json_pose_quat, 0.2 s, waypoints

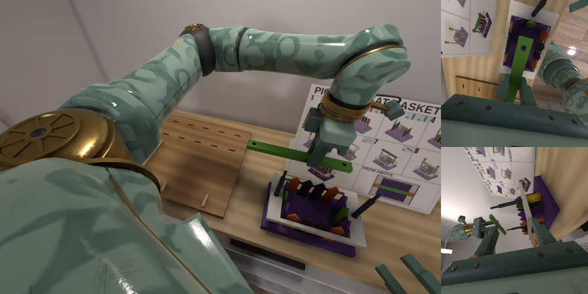R 447 -73 930, 32 95 0, -1 0 -100, 70. L 442 164 1048, -1 1 -100, -81 -59 0, 21. Base. Head 54 47. Camera 114 65 1371, 40 55 -73, 81 -59 0
{"right": {"position": [0.447, -0.073, 0.930], "rotation": [0.696, -0.699, 0.118, -0.113], "gripper": 0.070}, "left": {"position": [0.442, 0.164, 1.048], "rotation": [0.003, -0.890, 0.455, 0.009], "gripper": 0.021}, "base": [0.000, 0.000, 0.000], "head": [0.938, 0.816]}

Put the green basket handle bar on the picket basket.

{"left": {"position": [0.461, 0.115, 1.045], "rotation": [0.002, -0.890, 0.455, 0.005], "gripper": 0.000}}
